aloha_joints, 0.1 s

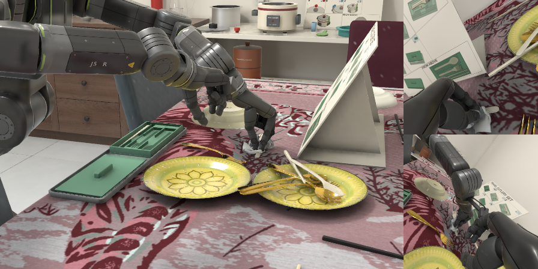R joints 80 80 -85 114 115 -29 -38, 460 -255 887, 21 27 -94, 58 74 34, 25, tips 15 27 124, 24 67 125, 6 67 125, -10 40 66, -22 39 60. L joints 78 -5 -90 64 36 -78 85, 575 -101 767, 0 0 -100, -99 -16 0, 0, tips 17 -40 125, 24 -51 126, 6 -46 125, -10 -43 56, -22 -42 51. Torso joints 227. Base. Camera 479 -1302 1197, -3 95 -32, 100 3 -1
[1.357, -0.083, -1.567, 1.124, 0.621, -1.368, 1.488, 0.00, 0.017, -0.040, 0.125, 0.024, -0.051, 0.126, 0.006, -0.046, 0.125, -0.010, -0.043, 0.056, -0.022, -0.042, 0.051, 1.390, 1.405, -1.475, 1.995, 2.000, -0.515, -0.666, 0.26, 0.015, 0.027, 0.124, 0.024, 0.067, 0.125, 0.006, 0.067, 0.125, -0.010, 0.040, 0.066, -0.022, 0.039, 0.060, 0.227, 0.000, 0.000, 0.000]

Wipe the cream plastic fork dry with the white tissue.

[1.350, -0.036, -1.567, 1.184, 0.612, -1.377, 1.498, 0.00, 0.017, -0.061, 0.117, 0.020, -0.039, 0.122, 0.005, -0.038, 0.121, -0.010, -0.043, 0.056, -0.021, -0.041, 0.051, 1.391, 1.404, -1.475, 1.995, 1.998, -0.515, -0.663, 0.26, 0.015, 0.028, 0.124, 0.024, 0.067, 0.125, 0.006, 0.067, 0.125, -0.010, 0.041, 0.067, -0.021, 0.039, 0.060, 0.227, 0.000, 0.000, 0.000]
